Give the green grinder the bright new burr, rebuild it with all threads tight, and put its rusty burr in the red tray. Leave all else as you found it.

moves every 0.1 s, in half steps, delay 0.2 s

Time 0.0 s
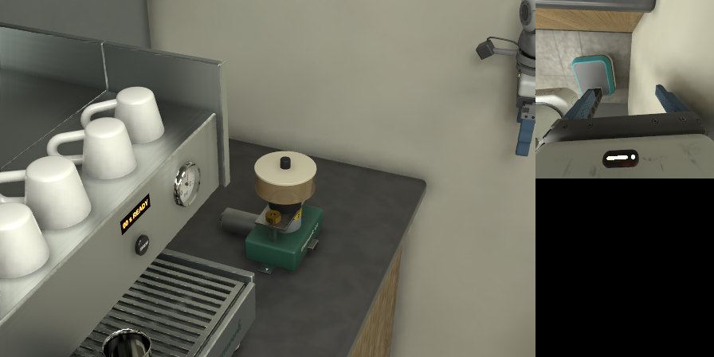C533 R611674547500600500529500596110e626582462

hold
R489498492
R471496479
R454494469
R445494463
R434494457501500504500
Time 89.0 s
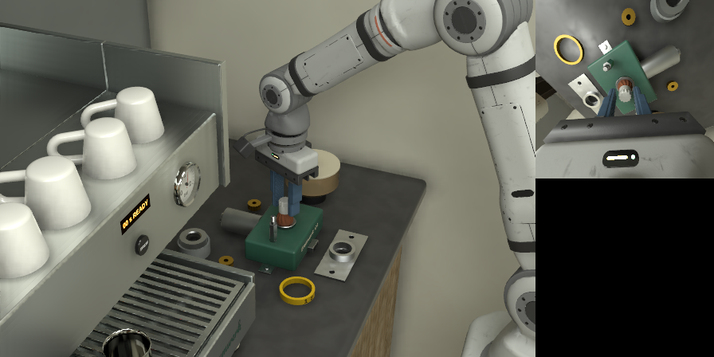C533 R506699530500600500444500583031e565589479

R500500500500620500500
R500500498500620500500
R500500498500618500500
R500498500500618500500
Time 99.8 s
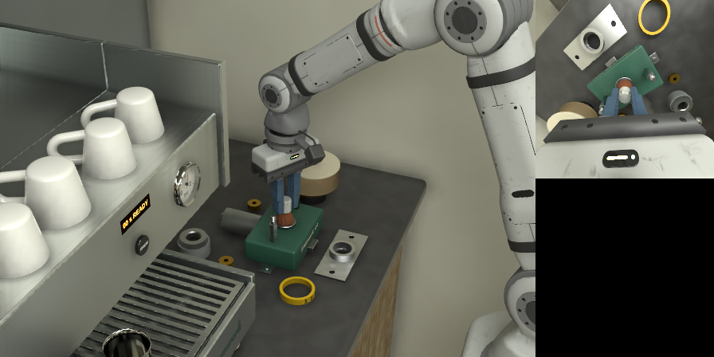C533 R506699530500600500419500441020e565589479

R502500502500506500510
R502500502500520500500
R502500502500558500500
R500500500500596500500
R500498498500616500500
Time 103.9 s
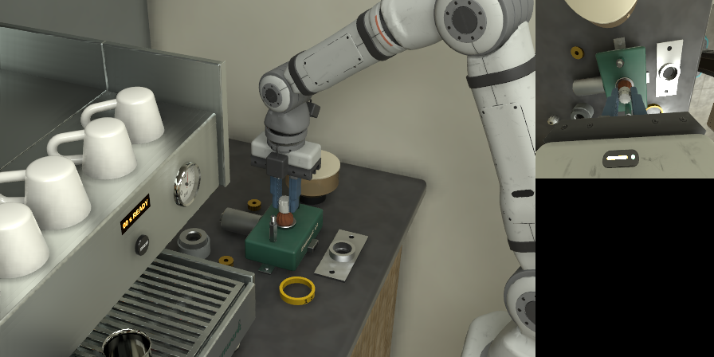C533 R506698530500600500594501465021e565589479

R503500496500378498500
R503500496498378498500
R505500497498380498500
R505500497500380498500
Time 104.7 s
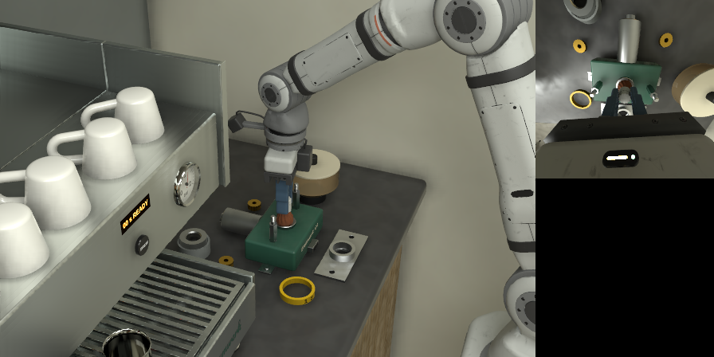C533 R506698530499600500502500600021e565589479

R506500501500378498500
R506500501500378498500
R504500501500380498500
R504500503500380500500
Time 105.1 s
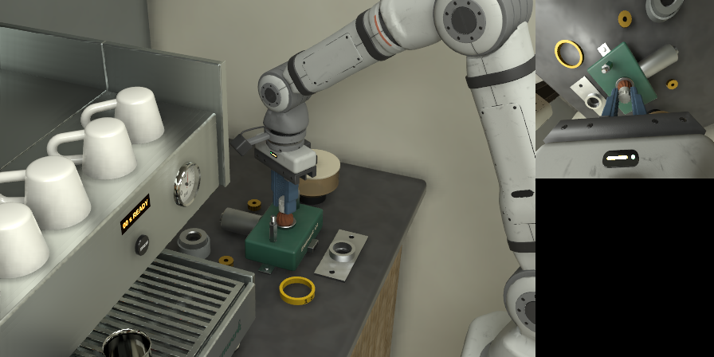C533 R506698530500600500431500572021e565589479

R504500503500378500500
R504500503500378500500
R502500502500388500500
R502500502502430500500
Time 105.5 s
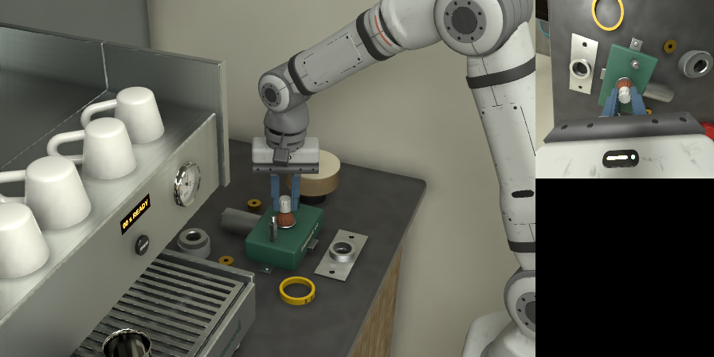C533 R506698530500600499402500480021e565589479

R502500502500474500500
hold
hold
R502500502500506500510
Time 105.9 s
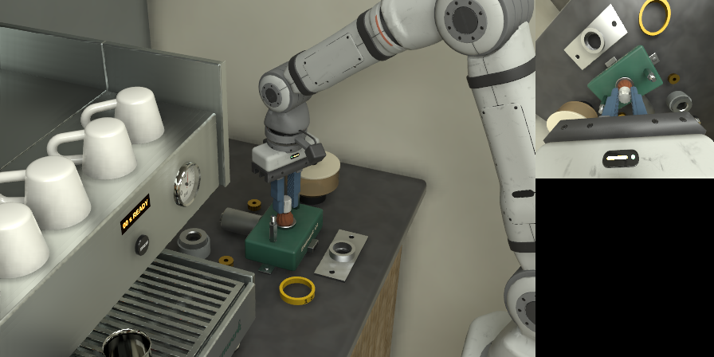C533 R506698530500600500419500441021e565589479

R502500502500518500500
R502500502502556500500
R500500500502594500500
R498498498500612500500
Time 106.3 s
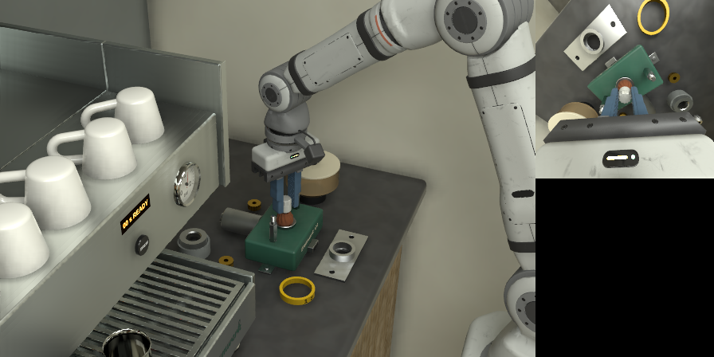C533 R506698530500600500416500445027e565589479

R500500500500614500500
R500500500500614500500
R500500500500614500500
R500498500500614500500
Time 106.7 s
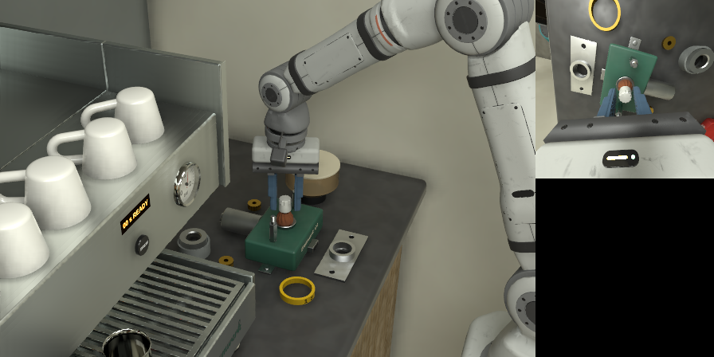C533 R506698530500600500402500518031e565589479

R500500500500616500500
R500500500500616500500
R500500500500614500500
R500500500500614500500
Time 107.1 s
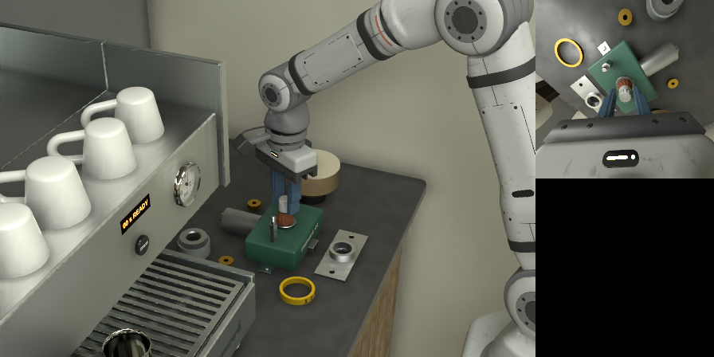C533 R506698530500600500449500586031e565589479

R500500500500608500480
R500500500500574500500
R500498500500526500500
R500498500500462500500
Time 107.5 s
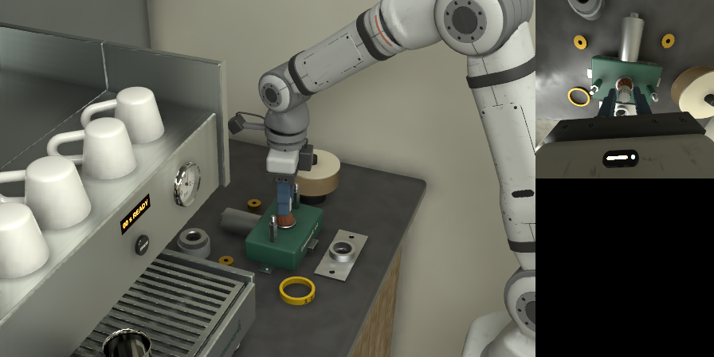C533 R506698530500600500536500593026e565589479

R502498500500410500500
R500498500500386500500
R500498500500380500500
R500498498500380500500
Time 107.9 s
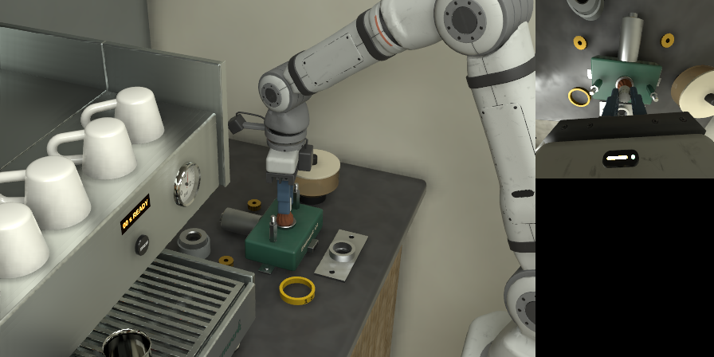C533 R506698530500600500499500600020e565589479

R500498498500380500500
R502498498498380500500
R502498498498380500500
R502496498500382500500
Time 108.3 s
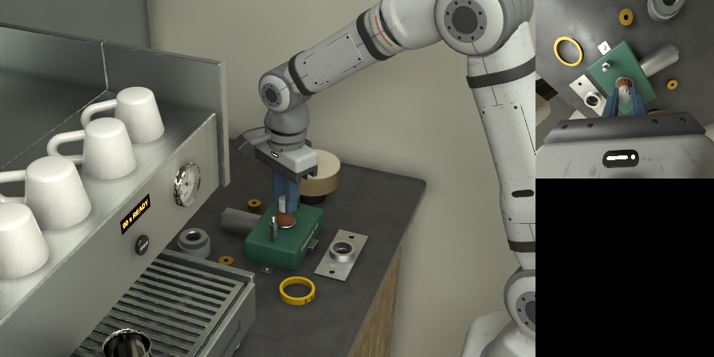C533 R506698530500600500422500563020e565589479

R502496498500382498500
R502494498500380498500
R502496498498388500500
R502496498498430500500
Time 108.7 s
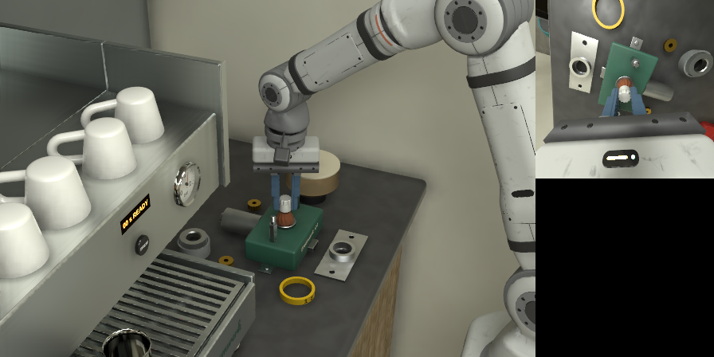C533 R506698530500600500402500480020e565589479

R502498498500474500500
hold
hold
R501476496500536500500
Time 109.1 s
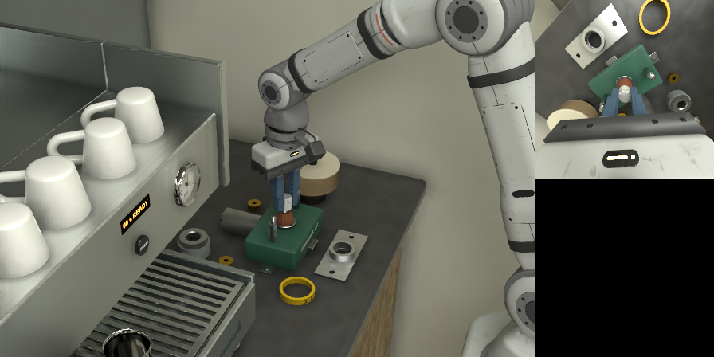C533 R506697530500600500420500441020e565588478

R497452491500572500500
R484444471500588500500
R468454448498592500500
R451482424498594500500
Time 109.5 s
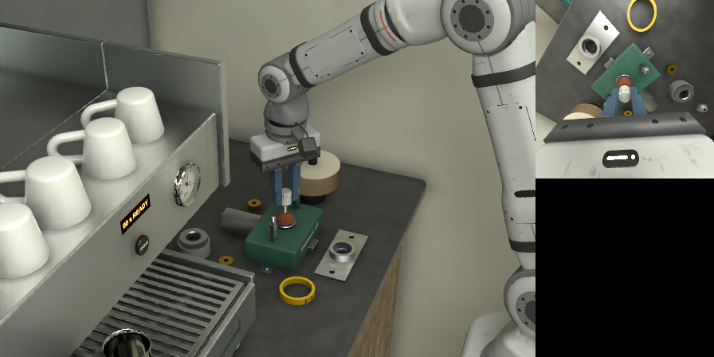C533 R506692529500600500407500463020e567587477

R443510408500598500500
R447546413500598500500
R454576428500598500500
R469600451500596500500
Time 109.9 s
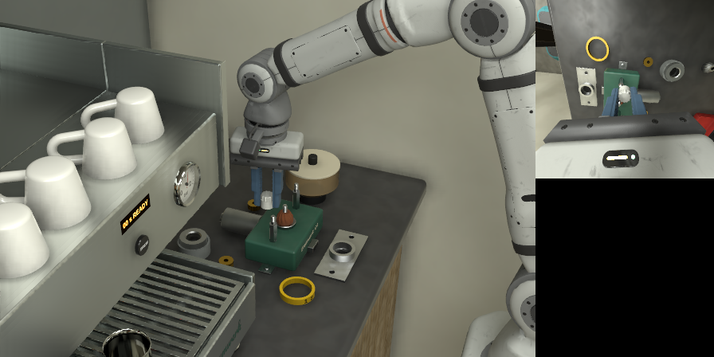C533 R495689512500600501408500540020e564587470

R482606471500590502500
R492588487500576502500
R499562496500556502500
R500538500500532500500
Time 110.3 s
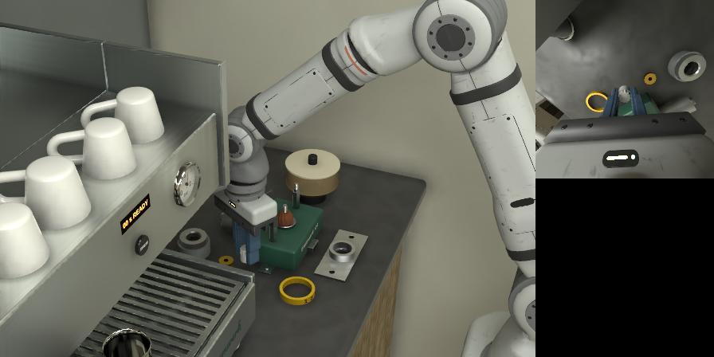C533 R489707503500600500447500585020e555591471

R502520500500512500510
R500506500
hold
R500500500
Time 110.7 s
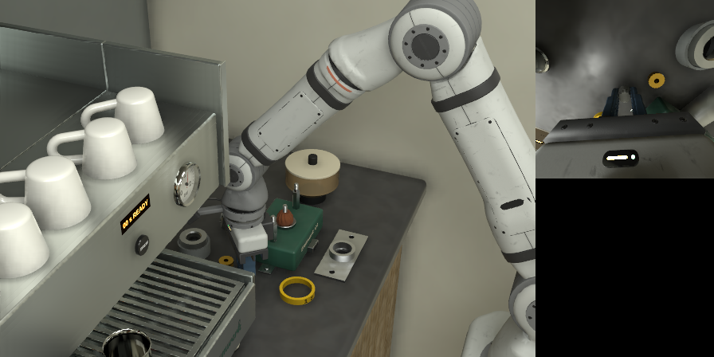C533 R489717502500600500473500596021e549594473

hold
hold
hold
R498474500496510510500
R498446502495522519512
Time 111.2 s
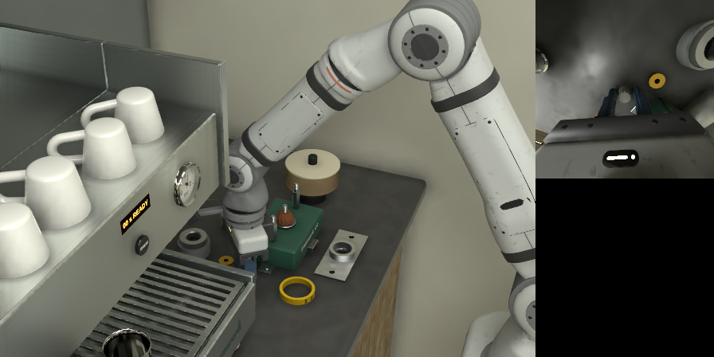C533 R489717502500600500472500596030e549594473

R507420517496534526500
R519408535497540530500
R535416562499542534500
R550430583501542535500
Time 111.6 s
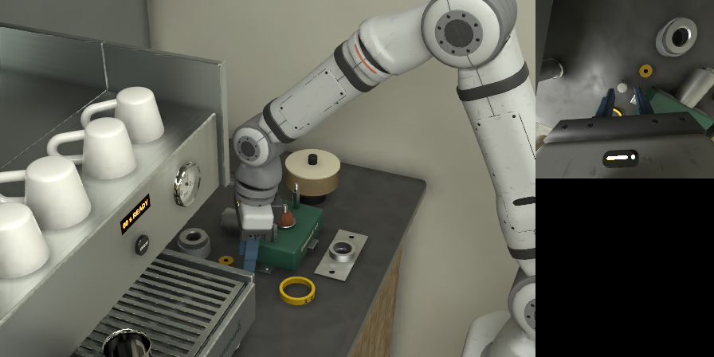C533 R490705505485599499491500600040e559589471

R558450594503542533500
R557468592505540531500
R540494569506532525500
R522514542507524517500
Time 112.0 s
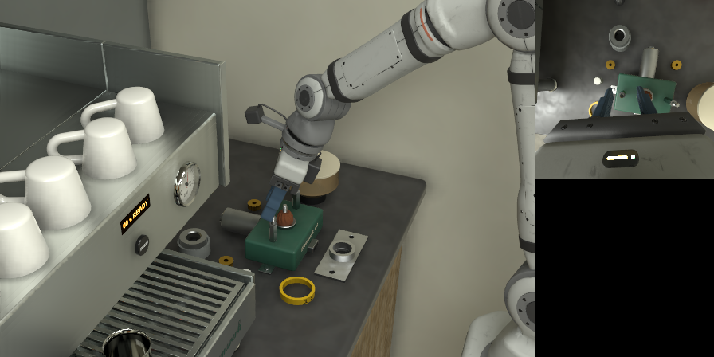C533 R500691522462592508522500598042e577583468

R509518520505514509500
hold
hold
hold
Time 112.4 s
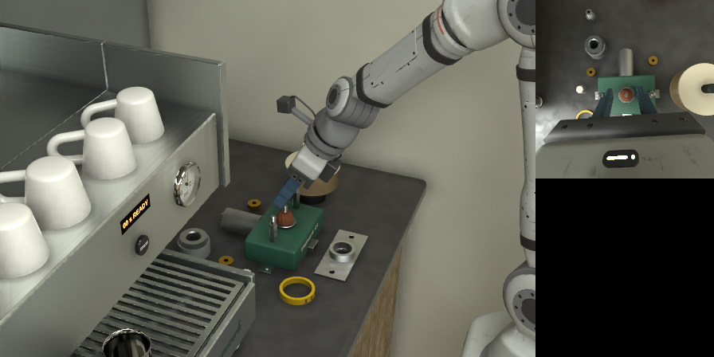C533 R505693530453587518537500593042e581582468

hold
hold
R498524500
R496548501
R495554503
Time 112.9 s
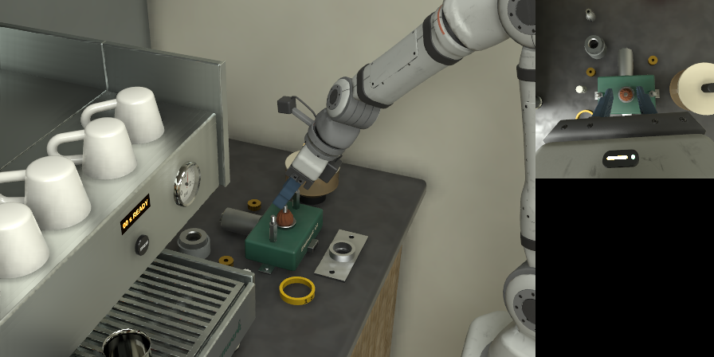C533 R505693530453587518536500593042e580582469

R498542502500500500493
R502522498
R502508498
R500502500500500500493
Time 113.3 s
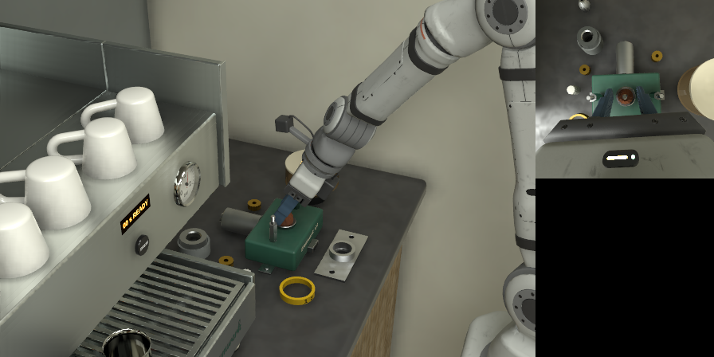C533 R504703531454587518537500593038e575584474

hold
R500500500500500500493
hold
hold
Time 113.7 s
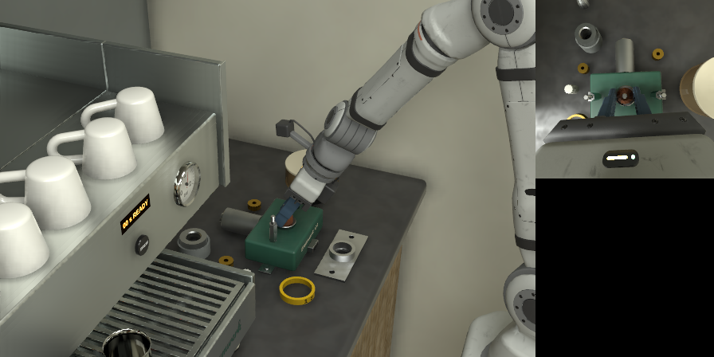C533 R504704531454587518536500593029e575585474

hold
R498476500
R498450500
R498424502
R491414509500504500500
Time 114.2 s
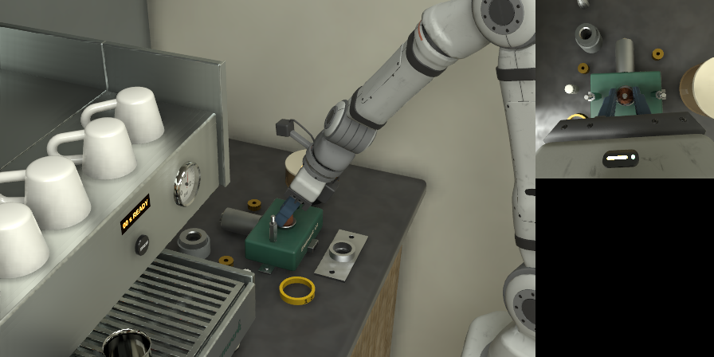C533 R504701531454587518537500593029e577583472

R472416526500506500500
R451428545500508500500
R429458566500510500500
R415486580502512500500
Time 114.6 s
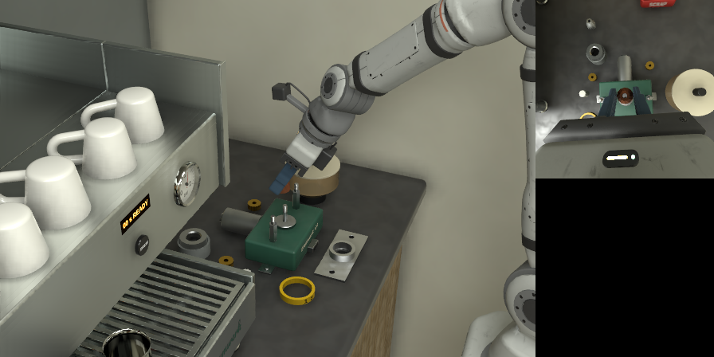C533 R502685533454587519539500592029e582582467

R410508585502512502500
R410522583502514502500
R412532582502514502500
R413538580500514500500
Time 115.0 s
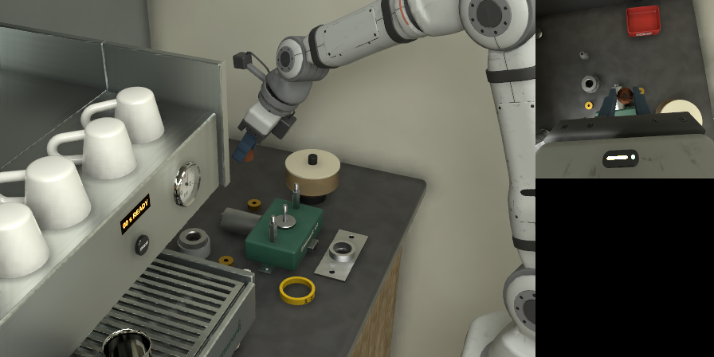C533 R483681551456587523547500588029e565589481

R415542580500516500500
R415542580502516502500
R413542578502514502500
R413544578502512502500
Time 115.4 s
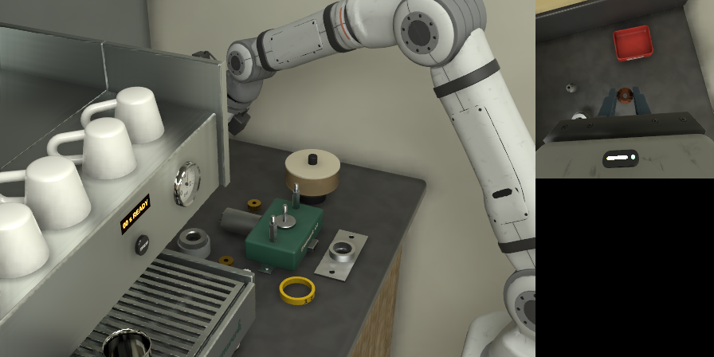C533 R464689568460587528557500582029e548604495

R415546578502510502500
R422546573502510500500
R443542554502508500500
R465534531502506502500
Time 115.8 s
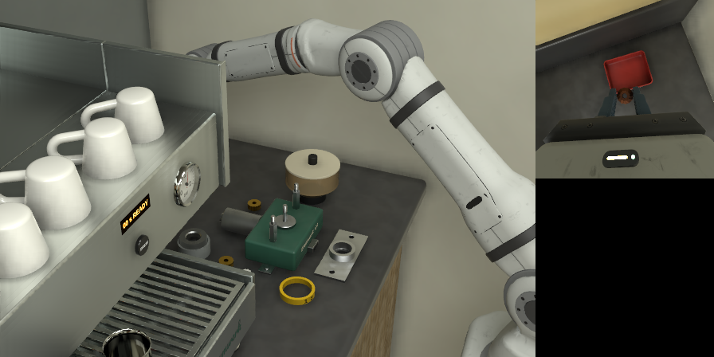C533 R446699585462587531564500577029e533626508

R486516514
hold
R500500500
hold
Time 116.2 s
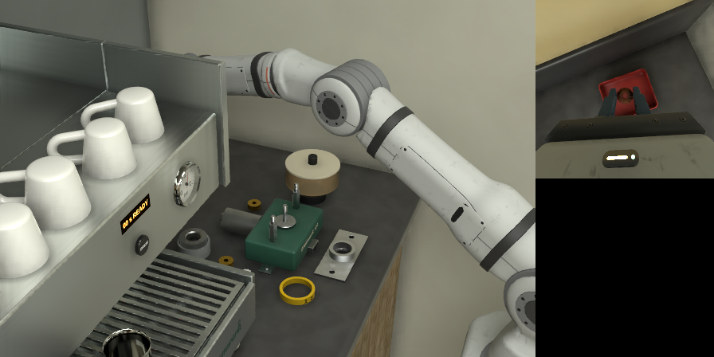C533 R439705591463586534566500575029e529635511

hold
hold
R502518500
R500536500
R500544500
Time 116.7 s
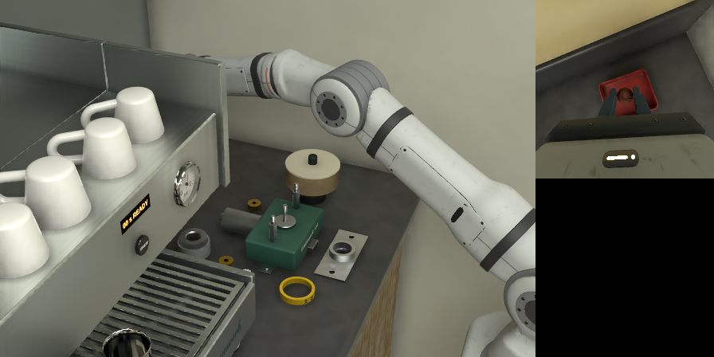C533 R439706591462586533566500575029e529636511

R500536500
R502524500
R502514500498500500513
R500506498
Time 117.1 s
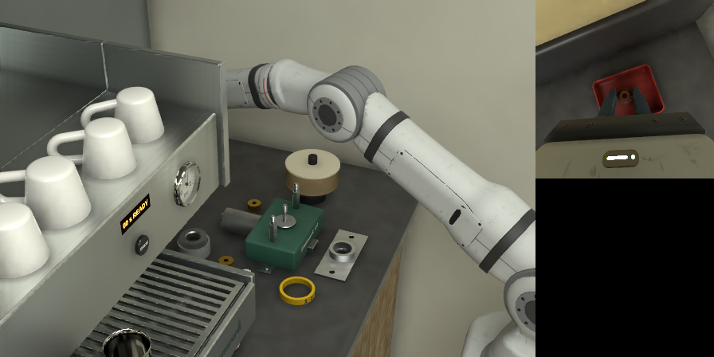C533 R439714591462586533566500575029e528638512

R500500498500500500500
hold
hold
hold
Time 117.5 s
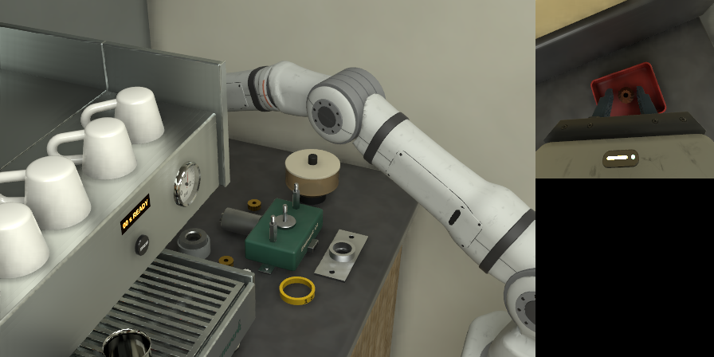C533 R439715591463587533566500575042e528639512

R500478500
R500454498
R501440480497496495500
R499442455491494491500
R496456420488490484500
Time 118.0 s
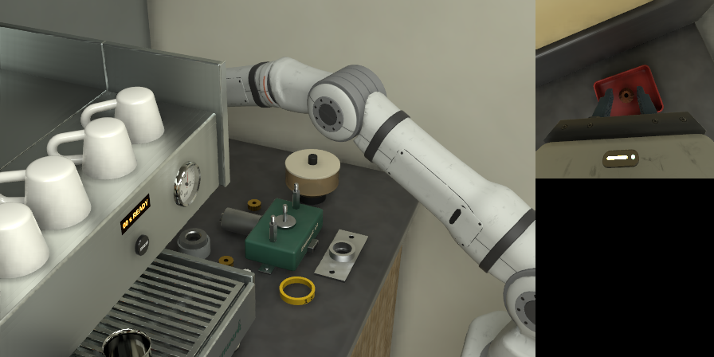C533 R439710591463587533566500575042e528637511

R498472394485488479500
R498490380483486477500
R499500376482486475500
R499508376482484473500
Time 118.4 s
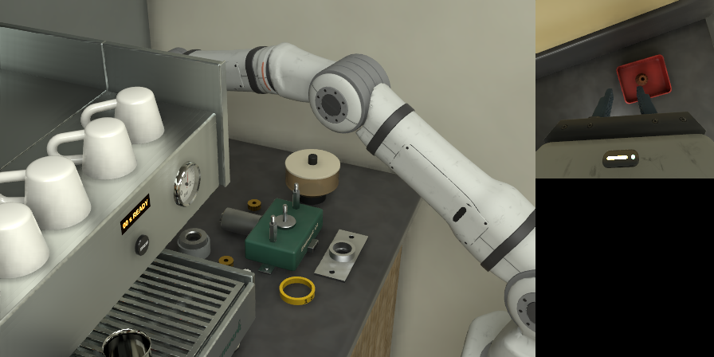C533 R439701572472593522560500580042e527628502

R499510376482484473500
R500514381484486475500
R501516391487488478500
R501520417491490482500
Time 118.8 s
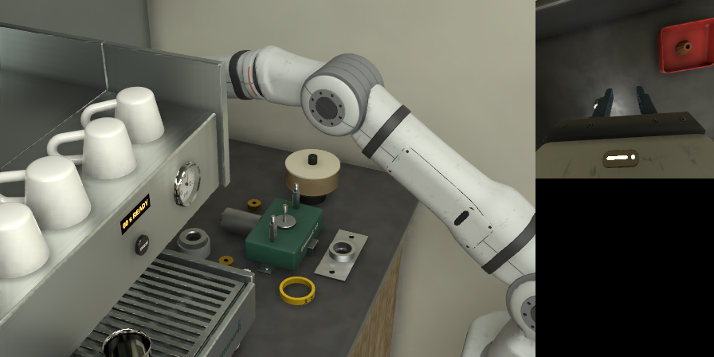C533 R438702546488599507550500586042e523627493

R500520447492492487500
R501514478
hold
hold
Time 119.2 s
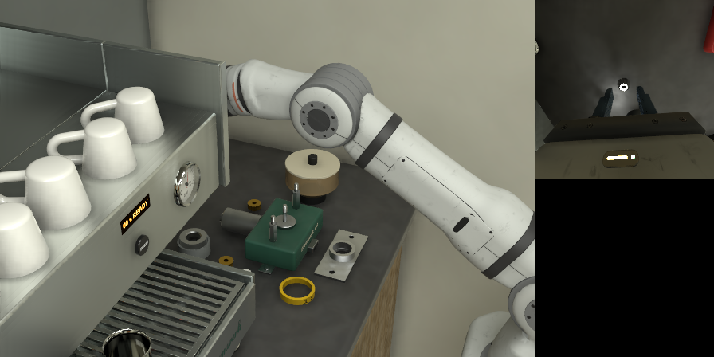C533 R438706531500600500544500590042e519628489

hold
R500500500
hold
hold
R502524502
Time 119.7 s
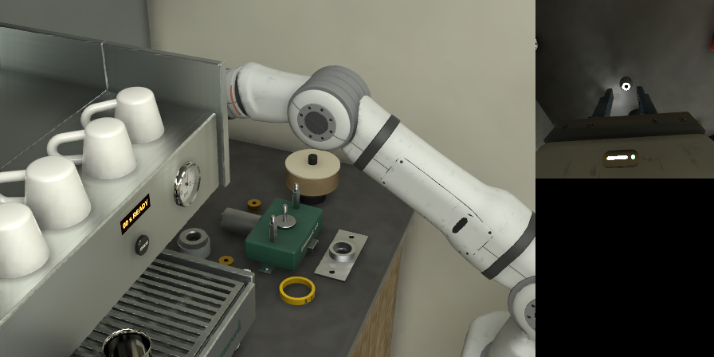C533 R438706530500600500544500590042e519628489

R503548505
R501554504
R500540502500500500493
R502524500
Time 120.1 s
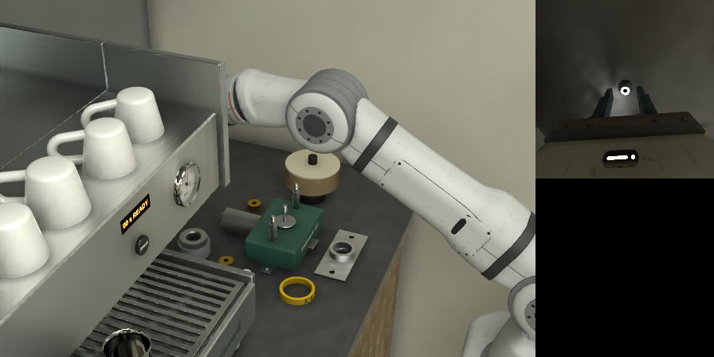C533 R439713531500600500544500590042e519630490

R502510500
R500500500500500500493
hold
R500498500500500500493
